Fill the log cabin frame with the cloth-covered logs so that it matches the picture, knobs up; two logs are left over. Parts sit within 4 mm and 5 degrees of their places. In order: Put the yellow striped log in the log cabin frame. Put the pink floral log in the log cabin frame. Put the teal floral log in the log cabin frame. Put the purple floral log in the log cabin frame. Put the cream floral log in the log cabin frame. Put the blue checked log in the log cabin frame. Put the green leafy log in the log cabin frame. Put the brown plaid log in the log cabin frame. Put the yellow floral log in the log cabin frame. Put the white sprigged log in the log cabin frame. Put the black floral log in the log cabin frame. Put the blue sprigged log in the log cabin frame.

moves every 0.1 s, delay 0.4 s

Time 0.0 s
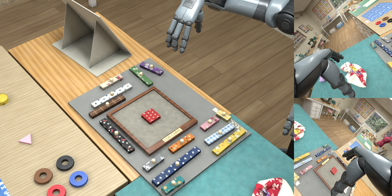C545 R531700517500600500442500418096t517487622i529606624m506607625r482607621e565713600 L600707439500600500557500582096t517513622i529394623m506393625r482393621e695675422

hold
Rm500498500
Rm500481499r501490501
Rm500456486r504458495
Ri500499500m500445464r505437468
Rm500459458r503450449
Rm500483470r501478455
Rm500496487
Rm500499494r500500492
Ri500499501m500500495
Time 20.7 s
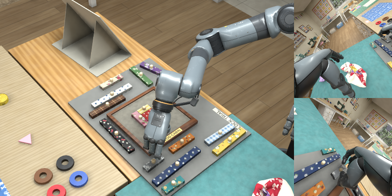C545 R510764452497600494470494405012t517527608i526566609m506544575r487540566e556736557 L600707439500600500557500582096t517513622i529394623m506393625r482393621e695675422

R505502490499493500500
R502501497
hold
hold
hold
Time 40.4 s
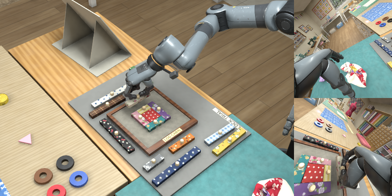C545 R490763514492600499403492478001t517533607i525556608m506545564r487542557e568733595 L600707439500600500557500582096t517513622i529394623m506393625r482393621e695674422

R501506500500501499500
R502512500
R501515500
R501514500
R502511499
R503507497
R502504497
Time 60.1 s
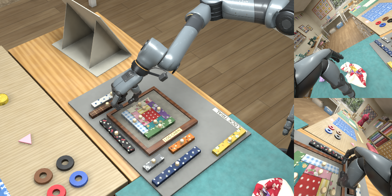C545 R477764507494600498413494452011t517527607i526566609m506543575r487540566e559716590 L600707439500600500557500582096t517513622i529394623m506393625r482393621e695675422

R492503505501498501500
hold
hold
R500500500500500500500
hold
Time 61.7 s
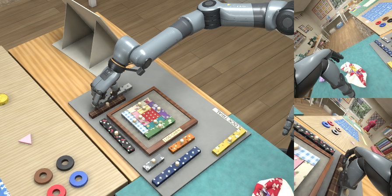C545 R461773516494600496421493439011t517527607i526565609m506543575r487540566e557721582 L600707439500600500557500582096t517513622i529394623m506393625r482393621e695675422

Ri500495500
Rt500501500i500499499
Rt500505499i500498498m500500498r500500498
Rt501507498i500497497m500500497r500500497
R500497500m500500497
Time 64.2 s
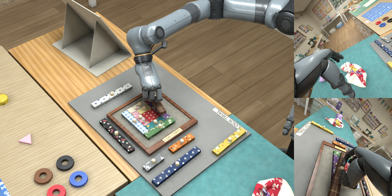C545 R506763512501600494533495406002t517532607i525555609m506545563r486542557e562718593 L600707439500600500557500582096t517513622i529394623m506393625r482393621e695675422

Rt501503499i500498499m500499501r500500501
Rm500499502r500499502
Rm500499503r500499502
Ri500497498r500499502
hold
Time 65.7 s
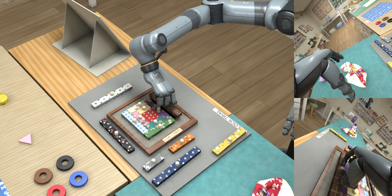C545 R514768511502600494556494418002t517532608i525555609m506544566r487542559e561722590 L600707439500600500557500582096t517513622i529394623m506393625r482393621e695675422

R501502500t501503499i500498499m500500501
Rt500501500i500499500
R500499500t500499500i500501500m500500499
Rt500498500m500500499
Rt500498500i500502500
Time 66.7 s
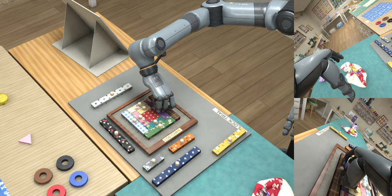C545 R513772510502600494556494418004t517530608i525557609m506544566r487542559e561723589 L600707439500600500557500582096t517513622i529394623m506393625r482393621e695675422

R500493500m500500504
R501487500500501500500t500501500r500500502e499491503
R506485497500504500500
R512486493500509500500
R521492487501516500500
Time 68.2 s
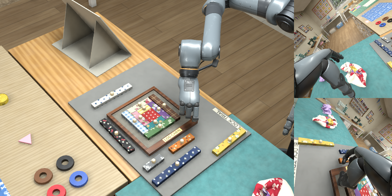C545 R539765494499600495488494401011t517527608i526566609m506544575r487540566e570713605 L600707439500600500557500582096t517513622i529394623m506393625r482393621e695675422

R511501493500509500500e496515489
R510501493500509500500e509549483
R512502493500509500500e525577472
R514502492500508499500e532574465
R517503490501510499500e528556463
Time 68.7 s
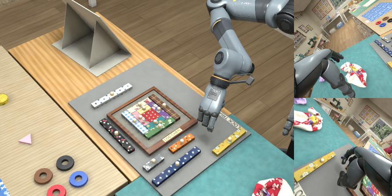C545 R554765484496600493450493414011t517527608i526566609m506544575r487540566e568725599 L600707439500600500557500582096t517513622i529394623m506393625r482393621e695674422

R521506487501514500500e517536464
R520507487500515500500e507519471
R513505492500510500500
R507502496500505500500
hold
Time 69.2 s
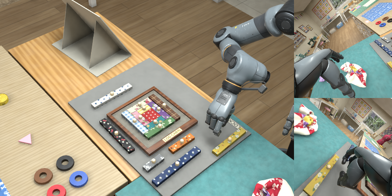C545 R561765480496600493435492424011t517527608i526566609m506544575r487540566e579756584 L600707439500600500557500582096t517513622i529394623m506393625r482393621e695674422

hold
hold
hold
hold
R500506500
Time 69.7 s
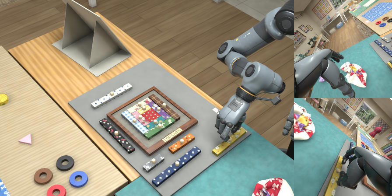C545 R567767476495600494424492436011t517527608i526566609m506544575r487540566e581762575 L600707439500600500557500582096t517513622i529394623m506393625r482393621e695674422

R499511500501501500500
R499512500
R500510500t500502500i500497500
R500507500t500505500i500494500
R500505500
Ri500494500
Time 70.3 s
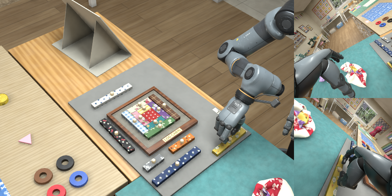C545 R567770476495600495423493436011t517527608i526566609m506544575r487540566e582762576 L600707439500600500557500582096t517513622i529394623m506393625r482393621e695674422

Ri500494500
Rt500501500i500494500
Rt500498500i500499499
Rt500501498i500498497m500500499r500500499
Rt501504497i500496496m500500497r500500497
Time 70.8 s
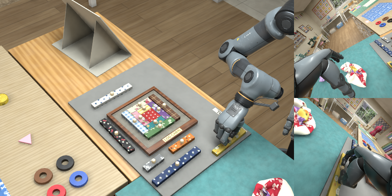C545 R567773476495600495423493436003t517531608i525558610m506544575r487540566e583762577 L600707439500600500557500582096t517513622i529394623m506393625r482393621e695674422

R501499500i500495497
R501496500t501506499i500494498m500500497r500500497
R500492500m500500497r500500497
R500488500t501505499i500495498m500500497
R499484501t501502499i500497499m500500497r500500497
R493482504i500498499m500500497
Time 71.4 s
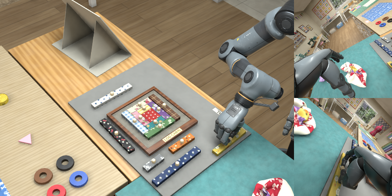C545 R567773476495600495423493436002t517532606i525556608m506544572r487541564e583762577 L600707439500600500557500582096t517513622i529394623m506393625r482393621e695674422

R485481508500501500500r500501498
R474485514r500501500
R463490520500501500500
R454495526500502501500t500503499m500500501
R448498529500502501500i500496498
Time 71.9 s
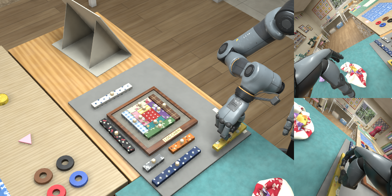C545 R566766476495600495423493436002t517531607i525556609m506544567r487541560e581762575 L600707439500600500557500582096t517513622i529394623m506393625r482393621e695674422

R446499530500502500500t501504499m500500499r500500499e502491519
R446499530500502500500i500495498m500501498r500501498e500491515
R446499529500503501500t501505498i500495497e498492511
R446500529t501506498m500501498r500501498
R446499530500502501500
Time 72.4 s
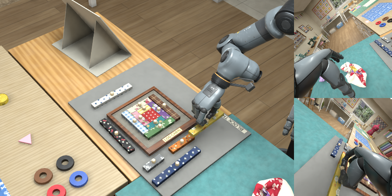C545 R544762487495600495422493438002t517531607i525556609m506544567r487542560e582758583 L600707439500600500557500582096t517513622i529394623m506393625r482393621e695674422

R446499530500502501500t501507498i499494497
R446499529501503501500m500500499
R449499528
R457500523500502501500
R467501518
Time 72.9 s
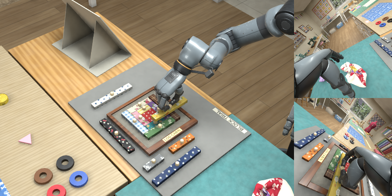C545 R514762504494600496419493441002t517532607i525555609m506545564r486543557e580754588 L600707439500600500557500582096t517513622i529394623m506393625r482393621e695675422

R480502511
R490501505
R497501502t502506498i500494497
Rt502504499i500496499
Rt502503499i500497499m500499502r500499501
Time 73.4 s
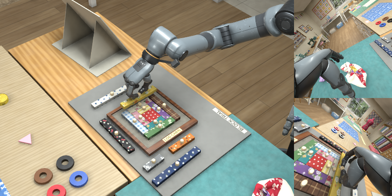C545 R490762516494600497417493444002t516532607i525555609m506545563r486543557e574749587 L600707439500600500557500582096t517513622i529394623m506393625r482393621e695675422

R500500500t501503499m500499503r500499502
hold
Rm500500502r500500502
hold
hold
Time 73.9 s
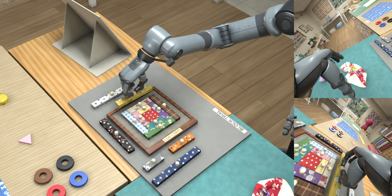C545 R486762519493600497417493444002t517532608i525555610m506545564r486543557e573748587 L600707439500600500557500582096t517513622i529394623m506393625r482393621e695675422

R499505501497496498500
R498511501494493496500
R499514501496495497500
R500512500t501504498i500496497
R502508498t501503499i500496498
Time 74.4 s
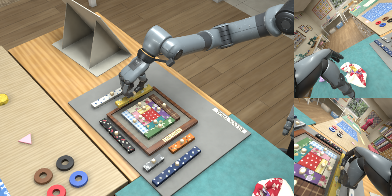C545 R486763518493600496418493444002t517532608i525555610m506544567r487542560e573748587 L600707439500600500557500582096t517513622i529394623m506393625r482393621e695675422

R503504497
R502503498
R501504499
R500504499501500501500
R500503499503500503500t501503499i500497498
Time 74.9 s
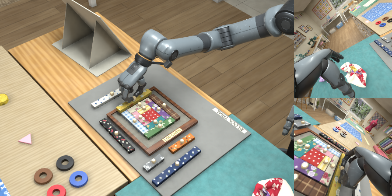C545 R485769518497600492421493439002t517532608i525555609m506544567r487542560e574750586 L600707439500600500557500582096t517513622i529394623m506393625r482393621e695675422

R501502500504500503500t500501500i500499500
R501502500503500503500t500499500i500501500
Rt500499500i500501500
Rt500498500i500502500
Rt500497500i500503500
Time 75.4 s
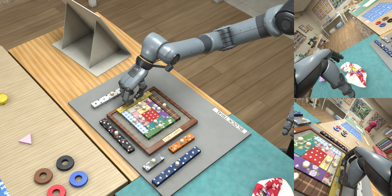C545 R486771518495600494421492439002t517531608i525555610m506544567r487542560e575751586 L600707439500600500557500582096t517513622i529394623m506393625r482393621e695675422

Rt500494500i501507499m500500501r500500501
Rt500492501i501508499m500500504r500499504
Rt500493501m500500505r500499505
R500499500m500500505r500499505
R500494500t501497500m500500504
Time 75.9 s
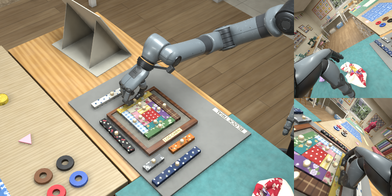C545 R486771518493600496421492439006t517529607i525559610m506544567r487542560e575751587 L600707439500600500557500582096t517513622i529394623m506393625r482393621e695675422

R498488502500498500500
R486487508500490500500t500503500r500500501
R472491515500482500500t500505500
R462498520500477499500t500505500
R459503521500475499500
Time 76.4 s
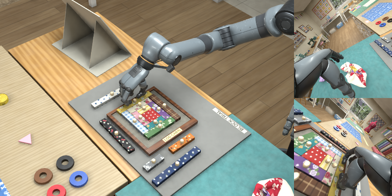C545 R486769518493600496422492438017t517521608i526566609m506544574r487541566e575750587 L600707439500600500557500582096t517513622i529394623m506393625r482393621e695675422

R467503517499479500500t500502500
R478502512499486501500
R490500506500493501500
R498499502
hold
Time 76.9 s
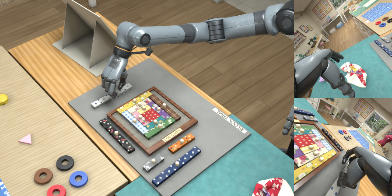C545 R470768526496600496446494416013t518526608i526566609m506544574r487541566e564738582 L600707439500600500557500582096t517513622i529394623m506393625r482393621e695675422

hold
R500501500500500500500
R500500500
hold
hold
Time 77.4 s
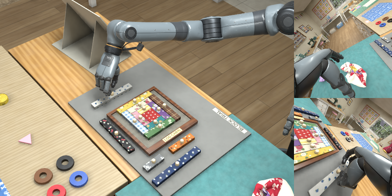C545 R464768529496600495457494410011t518527608i526566609m506544574r487541566e558733576 L600707439500600500557500582096t517513622i529394623m506393625r482393621e695675422

R500505501
R499511501
R499513500
R500511500t500501500i500497500
R500508500t500504500i500495500
R500505500i500495500
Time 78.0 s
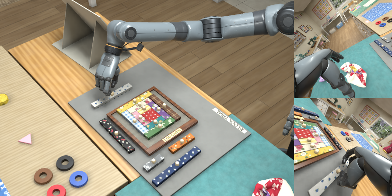C545 R464769529496600495457494410011t518527608i526566609m506544574r487541566e558733576 L600707439500600500557500582096t517513622i529394623m506393625r482393621e695675422

Ri500495500
Rt500502500i500495500
Ri500495500
Rt500497500i500495500
Rt500499499i500499499
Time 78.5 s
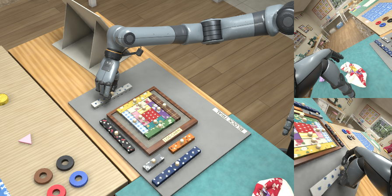C545 R464774529496600495458494410007t518529608i525562609m506544574r487541566e559735574 L600707439500600500557500582096t517513622i529394623m506393625r482393621e695675422

Rt500503499i500498498m500500499r500500499
Rt501507498i500497497m500500497r500500497
R500497500i500496498
R500493500t501506498i500495498m500500497r500500497
R500487500i500494498m500500497r500500497
R501483499500501500500t501506498m500500497
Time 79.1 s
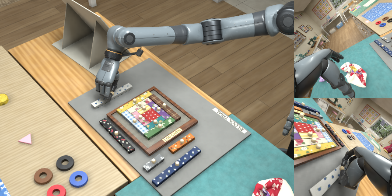C545 R464774529496600495457494410003t518531607i525556608m506544574r487541566e559735574 L600707439500600500557500582096t517513622i529394623m506393625r482393621e695675422

R503481496500505500500m500500497r500500497
R504481492500510500500
R507485486500518500500m500500497r500501497
R509491480500525500500
R512496474501531500500m500500497r500501498
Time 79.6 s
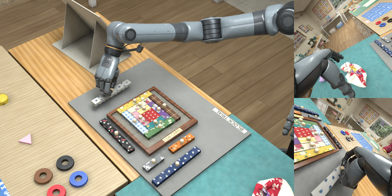C545 R464769529496600495456494410001t517532607i525555609m506544569r487541561e558733575 L600707439500600500557500582096t517513622i529394623m506393625r482393621e695675422

R514499470501535500500
R514501468500537500500
R514501467499537500500
R515500467500537500500
R515500468500538500500
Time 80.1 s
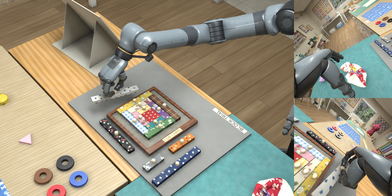C545 R469763518494600497422494438001t517532607i525555609m506544565r487542557e563739580 L600707439500600500557500582096t517513622i529394623m506393625r482393621e695675422

R515500468500538500500
R515500468501536500500
R513500473501530499500
R510499479501522499500
R507500487501514500500
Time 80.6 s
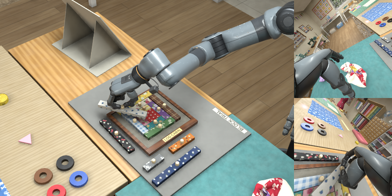C545 R477763501492600500400492503001t517532607i525555609m506544564r487542557e563745567 L600707439500600500557500582096t517513622i529394623m506393625r482393621e695674422

R504500494500508500500
hold
hold
hold
hold
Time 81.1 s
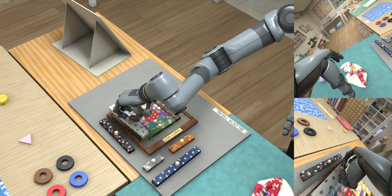C545 R483763489493600504411492545001t517532607i525555609m506544564r487542557e562745545 L600707439500600500557500582096t517513622i529394623m506393625r482393621e695674422

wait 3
R500504499503503496500
R500509499505505493500
R500512499503504495500
R501512500
R502508502
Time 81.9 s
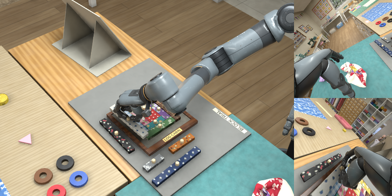C545 R483763489494600504412493547001t517532607i525555609m506544564r487542557e562745544 L600707439500600500557500582096t517513622i529394623m506393625r482393621e695675422

R503504504
R502503503
R501504501
R499504501499500501500
R499503503498500503500t502505498i500496498r500501499
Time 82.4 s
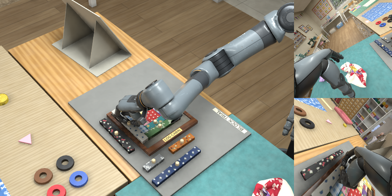C545 R484768490500600508414496551001t517532607i525555609m506544564r487542557e562744539 L600707439500600500557500582096t517513622i529394623m506393625r482393621e695675422

R499502503497500504500t501502499i500499499r500501500
R500502502497500503500t500499500i500501500r500499500
Rt500499500i500501500r500499501
Rt500498500i500502500
Rt500498500i500502500
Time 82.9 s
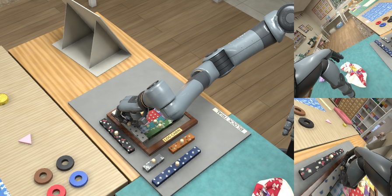C545 R484771491498600506414495551001t517532607i525555609m506544564r486543557e563746542 L600707439500600500557500582096t517513622i529394623m506393625r482393621e695675422

Rt500494500i501507500m500500502r500500501
Ri501508500m500500506r500499505
Rt501498500m500500506r500498506
R500499500t500501500m500500506r500499506
R500493499t500502500m500500505r500500504
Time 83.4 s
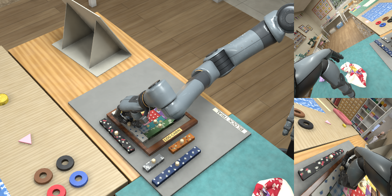C545 R484771491496600504414494551005t517530608i525558609m506544564r487542557e563747543 L600707439500600500557500582096t517513622i529394623m506393625r482393621e695675422

R498488498t500501500m500500504r500500503
R487490491500497501500
R477496483500495502500
R476500481500494502500
R480502484500495502500
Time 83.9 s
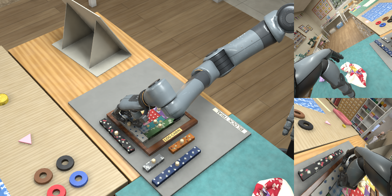C545 R483769491496600504414494551012t517527608i526566609m506544573r487540565e563747543 L600707439500600500557500582096t517513622i529394623m506393625r482393621e695675422

R489501491
hold
hold
hold
hold
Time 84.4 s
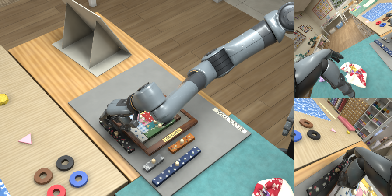C545 R473768483493600504411492544012t517527608i526566609m506544574r487540566e560739535 L600707439500600500557500582096t517513622i529394623m506393625r482393621e695674422

R499506500
R499511501
R500513501
R500511500t500502500i500497500
R500508500t500505500i499495500
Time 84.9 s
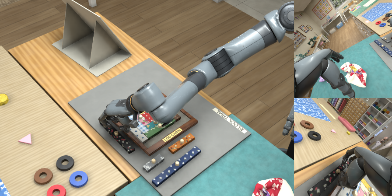C545 R473768482492600504410492544012t517527608i526566609m506544574r487540566e560739534 L600707439500600500557500582096t517513622i529394623m506393625r482393621e695674422

R500504500
Ri499495500
Ri499495500
Rt500501500i499495500
Rt500503500
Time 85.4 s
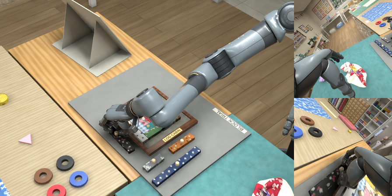C545 R472774483493600504410492544007t517530608i525562609m506544574r487540566e561740534 L600707439500600500557500582096t517513622i529394623m506393625r482393621e695675422

Rt500500499i500499499
Rt501502498i500497497m500500498r500500498
Rt501504497i500495496m500500497r500500497
R500497500t501505498m500500497r500500497
R501493500t501506498i500495498m500500497r500500497
R501487500m500500497r500500497
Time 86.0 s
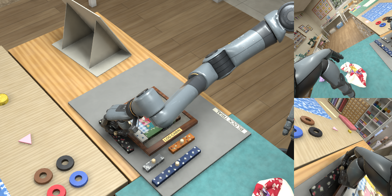C545 R472774483493600504410492544002t517532608i525557610m506544574r487540566e561741534 L600707439500600500557500582096t517513622i529394623m506393625r482393621e695675422

R501484500500499500500m500500497r500500497
R504482500500495500500i499494498m500500497r500500497
R509482500500490500500m500500497
R515485501500483500500m500500497r500501498e499508527
R521490501500477499500e502512535
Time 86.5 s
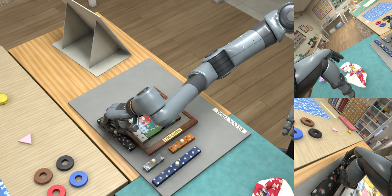C545 R472771483492600504410492544001t517532607i525556608m506544570r487540562e561740534 L600707439500600500557500582096t517513622i529394623m506393625r482393621e695675422

R527495500500471499500m500501498r500501498e505514540
R531498499500467500500
R532500499500465500500
R532500499500465499500m500500499r500502499
R532500498499465499500
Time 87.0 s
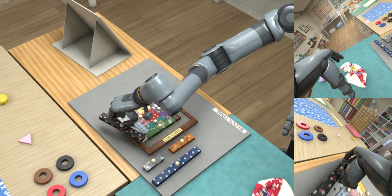C545 R477763482492600502404491525001t517532607i525555609m506544566r487541558e560743545 L600707439500600500557500582096t517513622i529394623m506393625r482393621e695674422

R533500498499465499500
R533500498500465499500
R532500498500466499500
R527500498499471499500e503495519
R520500498499478499500
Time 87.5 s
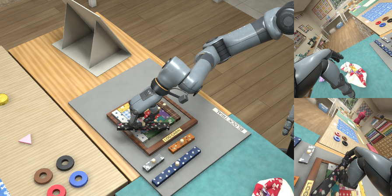C545 R496762482492600497410492457001t517532607i525555609m506545564r486543556e565749566 L600707439500600500557500582096t517513622i529394623m506393625r482393621e695675422

R512501499500486499500
R507502500500492499500
R503501500
hold
hold
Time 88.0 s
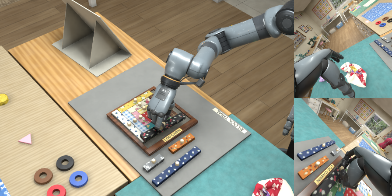C545 R512762481495600494447492416001t517532607i525555609m506545563r486543556e568748577 L600707439500600500557500582096t517513622i529394623m506393625r482393621e695675422

hold
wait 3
R501505501503501503500
R502511502505501506500
R501512501
R500511501
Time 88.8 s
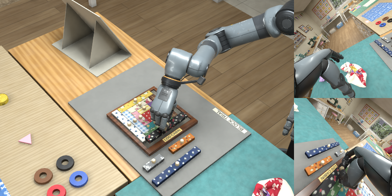C545 R514763481496600494452493412001t517532607i525555609m506545563r486543556e568747578 L600707439500600500557500582096t517513622i529394623m506393625r482393621e695675422

R498509502
R497505503
R498503502
R499504501
R499504499499500499500
